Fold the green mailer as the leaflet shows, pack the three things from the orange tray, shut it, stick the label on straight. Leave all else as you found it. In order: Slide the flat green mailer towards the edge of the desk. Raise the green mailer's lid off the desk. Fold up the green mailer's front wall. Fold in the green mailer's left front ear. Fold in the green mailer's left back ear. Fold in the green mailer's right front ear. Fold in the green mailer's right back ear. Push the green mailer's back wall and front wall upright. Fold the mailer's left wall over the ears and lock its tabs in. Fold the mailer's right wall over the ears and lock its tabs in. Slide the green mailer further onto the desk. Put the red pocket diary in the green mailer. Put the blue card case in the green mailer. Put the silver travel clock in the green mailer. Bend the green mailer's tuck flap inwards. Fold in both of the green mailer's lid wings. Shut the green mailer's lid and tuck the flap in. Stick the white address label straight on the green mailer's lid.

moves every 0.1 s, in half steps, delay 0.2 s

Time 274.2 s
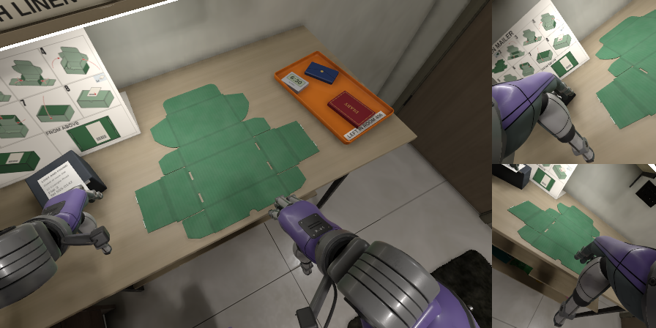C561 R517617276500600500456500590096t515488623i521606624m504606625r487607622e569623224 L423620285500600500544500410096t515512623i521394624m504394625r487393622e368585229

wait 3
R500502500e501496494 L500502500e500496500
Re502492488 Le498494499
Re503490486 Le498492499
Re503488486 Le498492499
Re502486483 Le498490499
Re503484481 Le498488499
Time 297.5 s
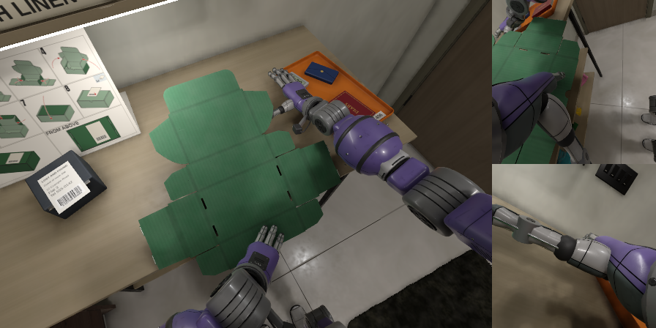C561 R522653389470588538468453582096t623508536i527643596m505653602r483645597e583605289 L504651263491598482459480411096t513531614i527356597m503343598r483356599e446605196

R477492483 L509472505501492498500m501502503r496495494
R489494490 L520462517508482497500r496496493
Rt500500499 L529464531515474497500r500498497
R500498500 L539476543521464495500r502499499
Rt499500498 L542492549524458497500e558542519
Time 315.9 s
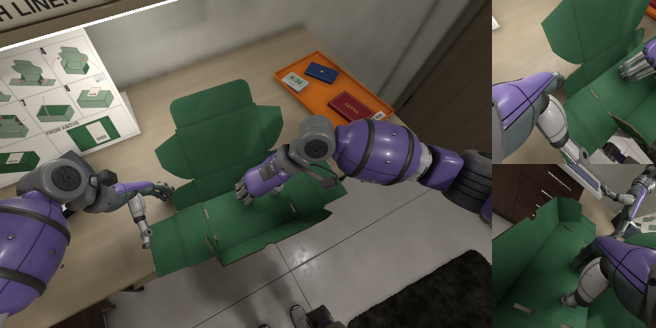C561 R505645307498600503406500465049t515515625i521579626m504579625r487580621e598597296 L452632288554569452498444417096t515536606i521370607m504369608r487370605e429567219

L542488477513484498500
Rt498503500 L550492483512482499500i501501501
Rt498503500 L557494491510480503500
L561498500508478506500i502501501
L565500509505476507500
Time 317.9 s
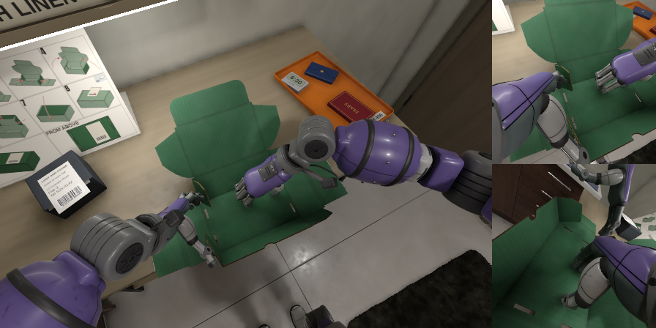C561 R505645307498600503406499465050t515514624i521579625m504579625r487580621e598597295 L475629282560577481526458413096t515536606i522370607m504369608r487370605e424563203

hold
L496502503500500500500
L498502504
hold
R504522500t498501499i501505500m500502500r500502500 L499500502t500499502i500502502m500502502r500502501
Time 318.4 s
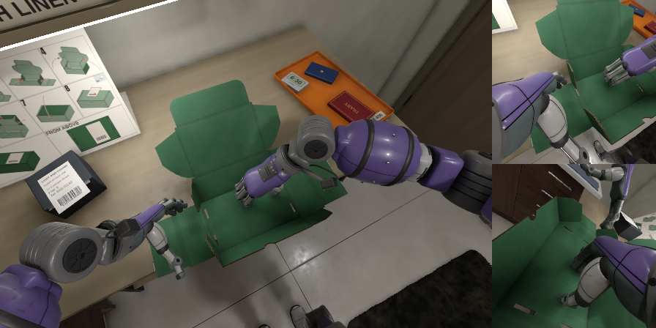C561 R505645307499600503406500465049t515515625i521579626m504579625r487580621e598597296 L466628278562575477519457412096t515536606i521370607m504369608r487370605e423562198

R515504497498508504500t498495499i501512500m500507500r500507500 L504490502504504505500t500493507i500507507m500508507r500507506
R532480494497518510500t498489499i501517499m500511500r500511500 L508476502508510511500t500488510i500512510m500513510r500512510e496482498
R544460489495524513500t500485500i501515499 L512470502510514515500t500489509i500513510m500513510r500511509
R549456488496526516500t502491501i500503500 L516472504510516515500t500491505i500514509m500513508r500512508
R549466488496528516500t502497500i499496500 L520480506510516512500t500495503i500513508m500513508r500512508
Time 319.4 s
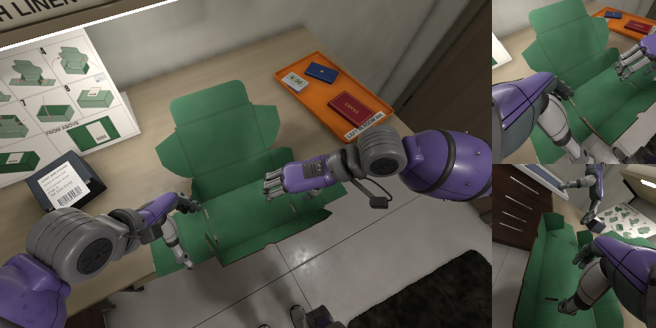C561 R522634303481598502402481498072t515503624i521591625m504590625r487591621e624594287 L471621281544587478508472404096t515519619i521400625m504398625r487396622e423558199

R551488484495528513500 L523514512510516515500t500489503i500512500m500512500r500512500
R551490484494528515500 L522514514510516512500t500490502i500513500m500512500r500512500
R550494481494528515500 L522514514510514512500t500490501i500505500m500505500r500510500
R549500480494526515500 L521514516511514513500t500488500i500505500m500505500r500505500
R547506475496526516500e548468444 L521514516510516515500t500488500m500503500r500503500
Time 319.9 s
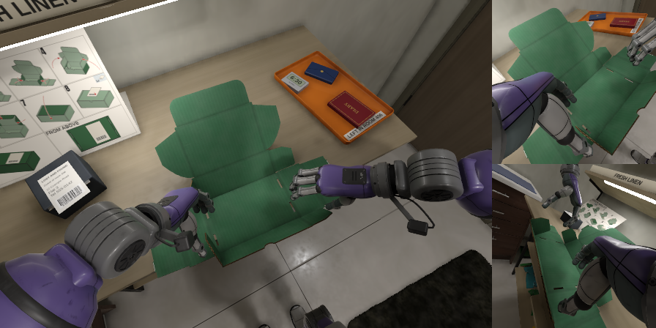C561 R534629299469595504408469523071t515503624i521590625m504590625r487591621e642585277 L476623284530594481497481402073t515505624i521417625m504417625r487416621e424560205

R547512470496528516500e542480432 L518516516510516515500t500488500
R544520467496528516500e535508408 L520518517510516515500t500497500i500502500
R543526466495528513500e524530386 L521520516511516513500t500487499i500509499m500505499
R544532469496528512500e516538366 L521522516511516513500t500497500i500501500m500501500
R542534468496530512500e498540357 L521524516511516513500t500492500i500502500m500502500
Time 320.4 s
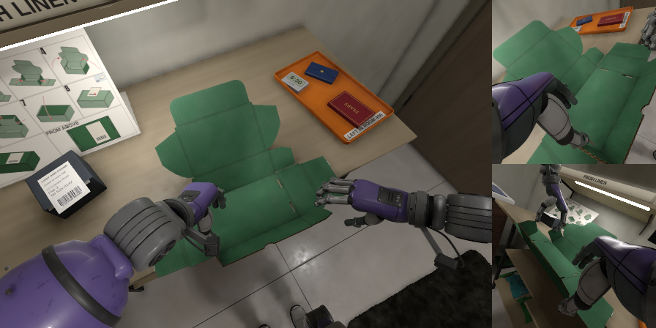C561 R546631292457590510422457546071t515503624i521590625m504590625r487591621e654579260 L481628289516598487485490402056t515491624i521421625m504420625r487420622e425562211

R535540468497530510500e484540358 L522532514509514514500t500501500i500495500m500498500
R525540470496530507500e471536374 L523534517511514513500i500497500
R516544474495530506500e459536388 L524540515510514512500
R507542483493528505500e449538399 L520540513510514512500
R495534493494526503500e442542422 L518530514510512512500
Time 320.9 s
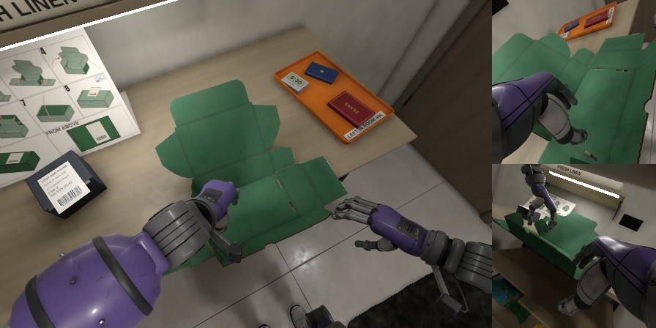C561 R555641285453586519441453566071t515503624i521590625m504590625r487591621e653588225 L486635293503600496472497404049t515485624i521421625m504421625r487420622e429566217

R484532501495524502500 L518532509507510508500
R476528508495520502500 L511528506504506505500
R472522515493516501500 L505522503
R475506523492508498500 L500522500
R482488534492502498500 L500522500
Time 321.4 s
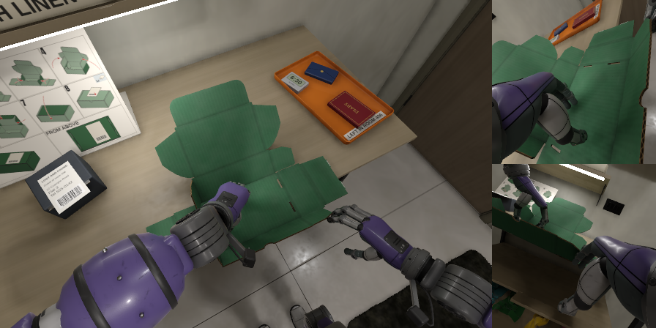C561 R552649285455586525458455579071t515503624i521590625m504590625r487591621e638599205 L490643296495600502464500407050t515486624i521421625m504421625r487420622e432572222

R485478537492498498500 L500516500
R480476537489498499500i500501500
R473476531488498501500
R466474525488496501500 Lt500498501i500498501
R461476518487496500500i501502500
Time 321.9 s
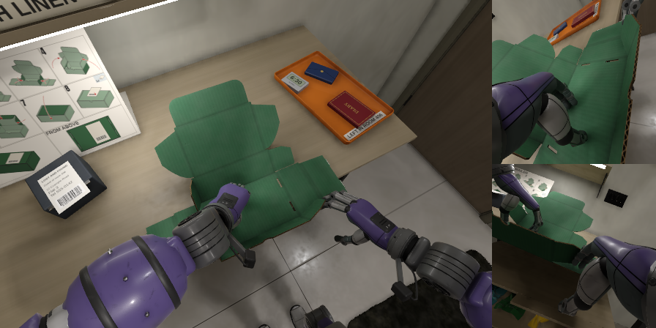C561 R546645293456588518459462583071t515503624i521589625m504590625r487591621e635606215 L490645297495600503464501407051t515487624i521422625m504421625r487420622e433574222

R458476512483494498500
R455480504482494495500i501502500 Lt501497501i500497501
R454484496482492491500i501502500
R456488488483492489500 Lt501497500i501496500
R462490482482492486500i501502500 Li501496500
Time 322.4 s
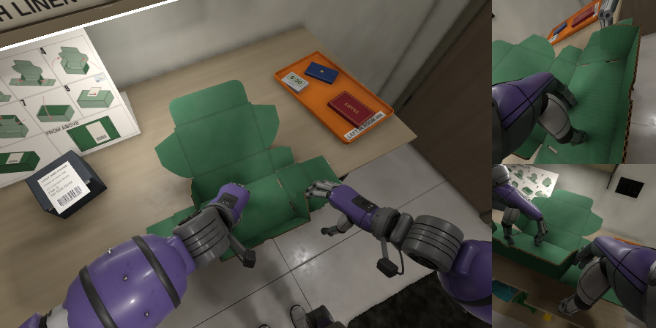C561 R536640295458591504454475585071t515504624i521590625m504590625r487591621e631613230 L490645297495600502463501407050t515487625i521422626m504421625r487420622e433574222

R466496475485492485500i500502500 Li501496500
R470500471488492485500
R477506466490494484500 Li501496500
R485510465492496485500i500499500
R491506479 Lt501497499i501495500
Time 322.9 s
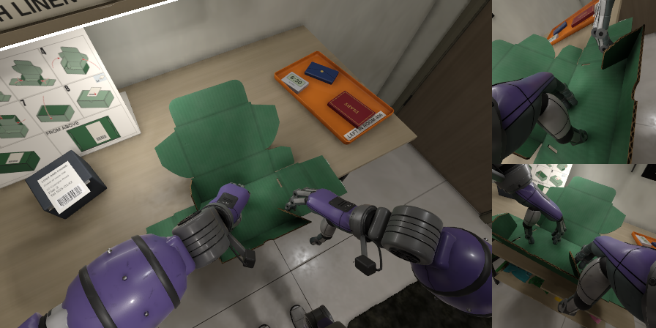C561 R528639288470595489447493584073t515504624i521592625m504590625r487591621e620619240 L490645296495600502464500407050t515486625i521422625m504421625r487420622e433574222

R497500501498498499500 Lt501497500
R509494525504502509500i501498500 Li500496501
R522492541509506518500
R536496544516508522500
R545502539519508519500i500499500
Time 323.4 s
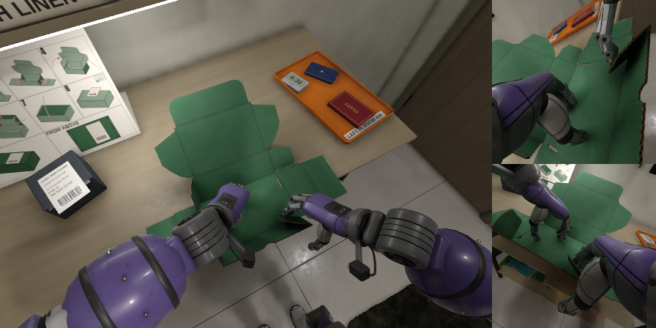C561 R527639287471595489447494584072t515504624i521591625m504590625r487591621e617621241 L490645296495600502464500407050t515486624i521421625m504421625r487420622e433574222

R552506534516508513500
R554504531510504507500i499500500 Lt501496500
R539502520 Li500495500
hold
hold
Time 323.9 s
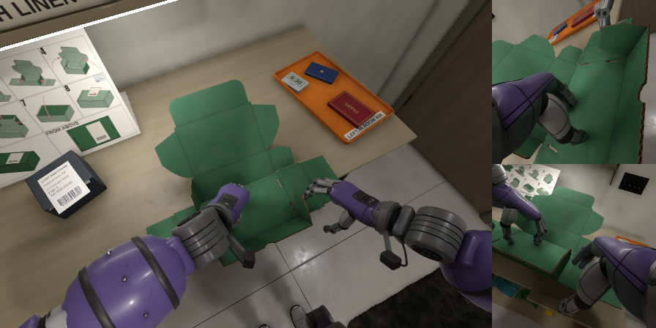C561 R539639297459591502453477585071t515504624i521590625m504590625r487591621e632612235 L490645296495600503463501407050t515486624i521421626m504421625r487420622e432574222

R499500502
hold
hold
R499502502t500497500i500505499m500502500
Rt500485498i500517495m500511498r500505499
Rt500472493i500526491m500525493r500518495 Li501495501
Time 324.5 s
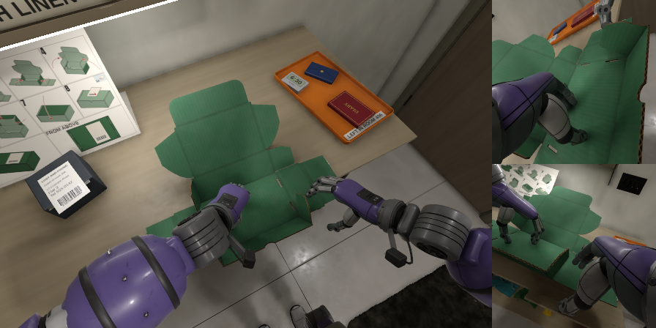C561 R540639297459591502453477585072t515504624i521590625m504590625r487591621e634611235 L490645296495600502463500407050t515486624i521421625m504421625r487420622e432574222

Rt498469487i500532484m500533486r500531489
R499500502t501474484i500523487r500532486
Rt500486488i500514490m500515491
Ri500505496m500508495r500511492
Rt500498497
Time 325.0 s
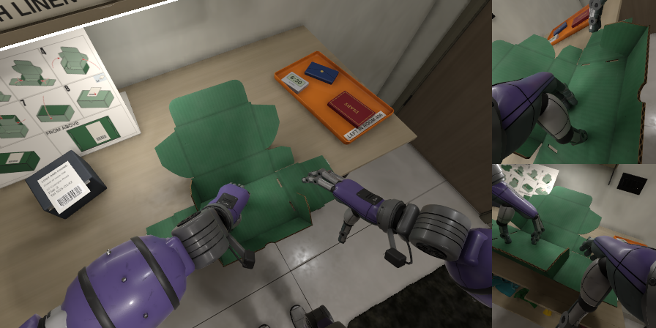C561 R540639297459591502453477585096t515467611i521627610m504624612r487624610e634611235 L490645296495600503463501407050t515486624i521421626m504421625r487420622e432574222

R500500504t500499499 Li500495500
R502498526487496495500
R508494554470492489500
R512490576461490484500
R511490578459488483500
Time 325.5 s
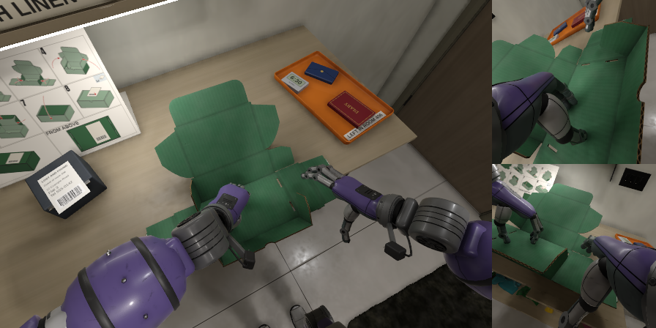C561 R540639300461592496451483585096t515464606i521629607m504630608r487631604e634610239 L490645296495600503463501407050t515485624i521420626m504421625r487420622e432574222

R507490578459488483500
R504490579461488484500
R501490580462488482500
R498492578462486482500
R484494573462484482500
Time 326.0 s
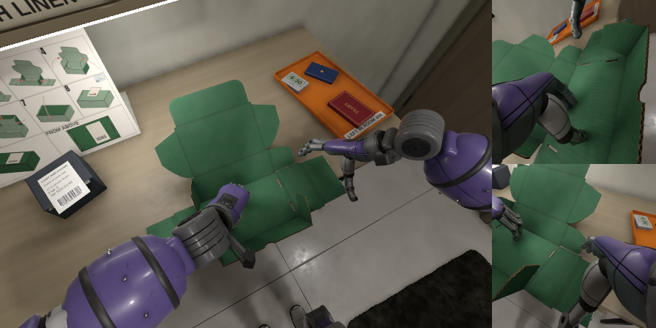C561 R543636318477589460443521579096t515464606i521630607m504630608r487631604e629603272 L490645296495600502463501407050t515486624i521421625m504421625r487420622e432574222

R470498561462484482500 Lt501496499
R463502532468486483500 Li501495500
R462506503475486487500
R482498482487492495500
R503484472495502504500 Lt501496500
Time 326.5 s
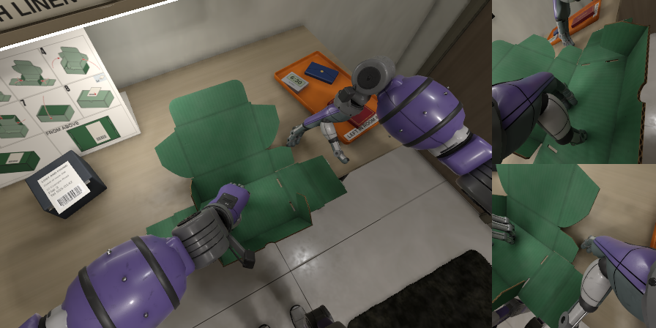C561 R538635330498572431439554558096t515464606i521630607m504630608r487631604e605597294 L490645296496600503463501407050t515486624i521421625m504421625r487420622e432574222

R512480468501508512500
R511480463502510513500 Lt501497501
R499480459503512511500 Li500495501
R489482456506516510500
R477486454507518508500
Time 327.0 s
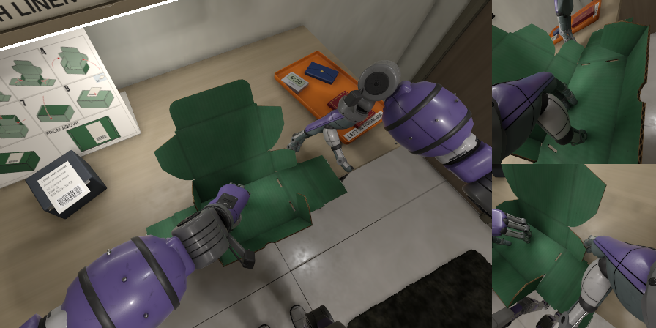C561 R538631322492570429437552558096t515464606i520630607m504630608r487631604e608599291 L490645296495600503463501407050t515485624i521420625m504421625r487420622e432574222

R468490454509520505500i502499501
R456494454510522503500 Li500496500
R451498461509524500500i503499501
R443506466511524497500 Li500497500
R441512471513524493500
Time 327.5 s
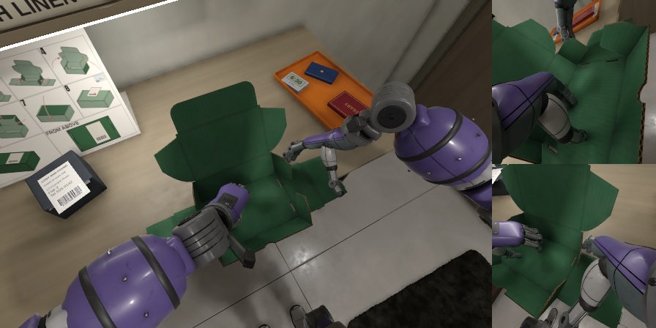C561 R530628310476575438447543573096t515464606i520630607m504630608r487631604e615604283 L490645296495600503463501407050t515485624i521420625m504421625r487420622e432574222

R440520477512524495500i503499501
R439524484512524495500
R445528494510524494500
R450530501507522495500 Lt501498500i500498500
R477518501504510497500
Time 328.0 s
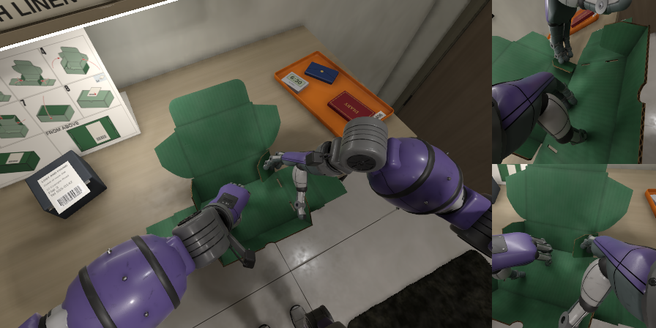C561 R514632304467582453468537587096t515464606i522629608m504630608r487631604e606610280 L490645296495600502463500407050t515485624i521420625m504421625r487420622e433574222

R507496499499496502500i499500500
R541478503494482503500i499501499
R564470511488472505500 Li500499501
R576472524485466508500i499501499
R577478534482464509500 Lt502498500
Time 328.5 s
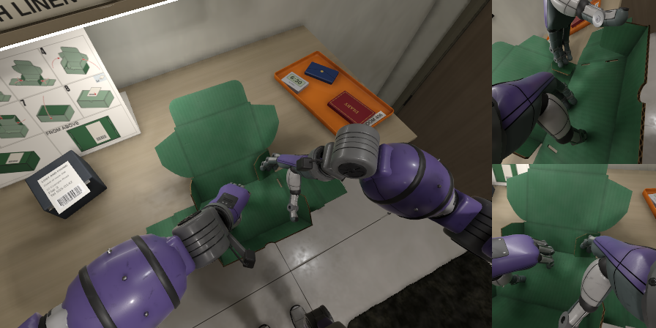C561 R515632304468582453468537587096t515464606i522629607m504630608r487631604e603611279 L490645296495600502463500407050t515485624i521420625m504421625r487420622e433574222

R572486535487476507500 Li500499500
R562492533494488503500
R541498521
R518502509
hold
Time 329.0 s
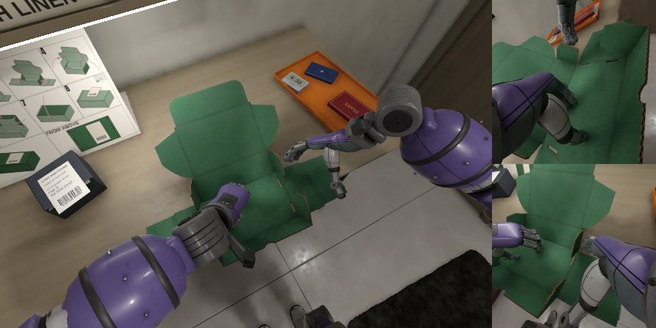C561 R534628311475575439448543574096t515464606i521630607m504630608r487631604e617603282 L490645297495600503463501407050t515486624i521420625m504421625r487420622e432574222

hold
hold
hold
Rt505504506i502495506m500495507r498495506
Rt506509510i501495506r499492507
Rt506509510i501494506m500493507r499487508 Li500500501
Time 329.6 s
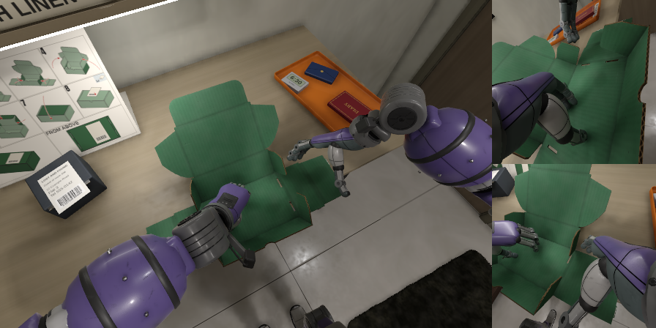C561 R535628312475575439448543574096t515464606i521630607m504630608r487631604e619602282 L490645297495600503463501407050t515486624i521420625m504421625r487420622e433574222

Rt507507506i500494505m500489506r500485507
R499500502t512502501i499494505m500488506r501486506
Rt517498497i499494504m500488505r501488506 Lt502497500
Rt518498496i499493505m500488505r501489505 Li500499499
Rt517500496i500491505m500488504r501489504
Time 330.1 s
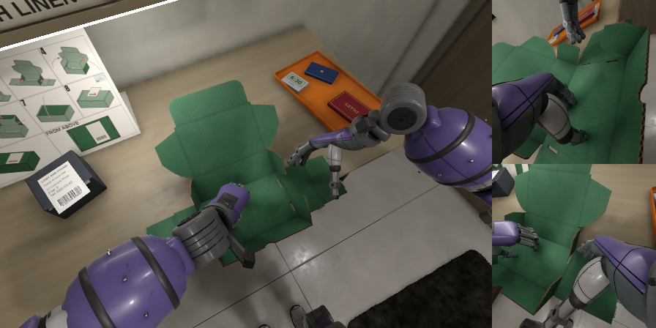C561 R535628312475575439448543574096t529475618i522621616m504616620r487611616e619602282 L490645297496600503463501407050t515486624i521421626m504421625r487420622e432574222

Rt514500496i500490505m500490503r500490503
Rt514501496i499485506
Rt514501496m500498501r500497501 Li499501500
Rt514501495
Rt516501492 Lt502497501i500501501
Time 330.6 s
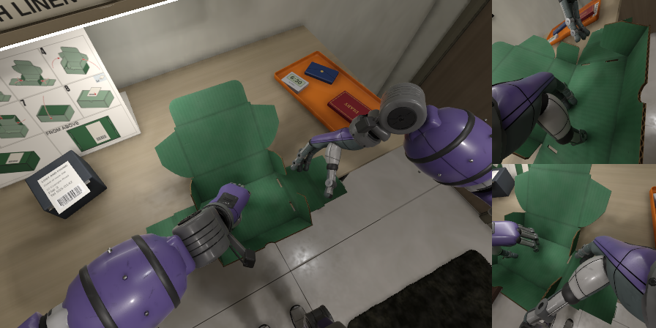C561 R535628312475575439448543574096t554475612i521605624m504601625r487597621e619602282 L490645297495600502463500407051t515486624i521420625m504421625r487420622e433574222

R497496501504492505500t517499490 Li500501501
R496490500511482510500t515500490
R496488498514478512500t513501491
R495488497516478513500t513499488
R495488497516478513500t514502488 Lt502497500
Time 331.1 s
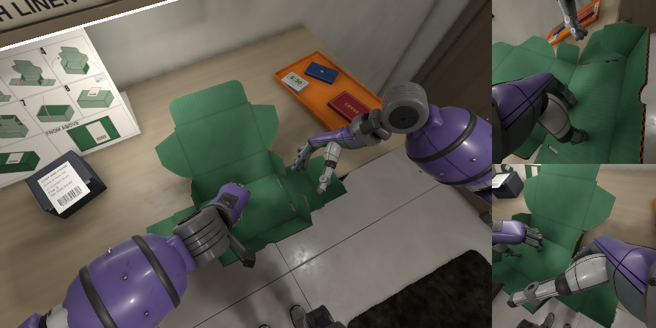C561 R534626312477577441441537572096t579482602i521601626m504601625r487597621e619602282 L490645297495600502463500407050t515486625i521421626m504421625r487420622e433574222

R495490497514478512500t513502488
R492492498513478514500t511503489
R490494497513478514500t511502485 Lt502497499
R490496497512478515500t511501484
R488498498512478515500t510503486
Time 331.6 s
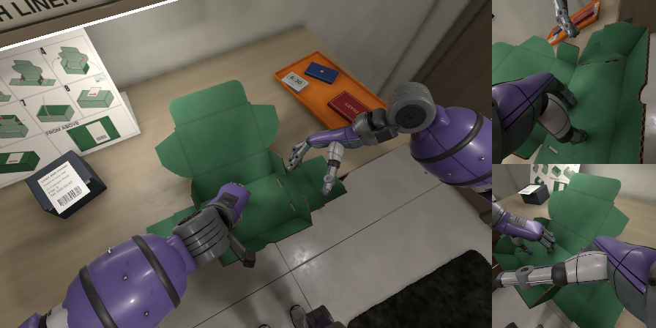C561 R533624311478582447424520562096t599489586i521601626m504601625r487597621e620602281 L490645297495600502463500407050t515486625i521421626m504421625r487420622e433574222

R485500499510478515500t507504490 Li500501500
R485502499510478515500t507505488
R486506502510478515500 Lt502496500
R483510502510478515500t503501494
R482512504510476515500
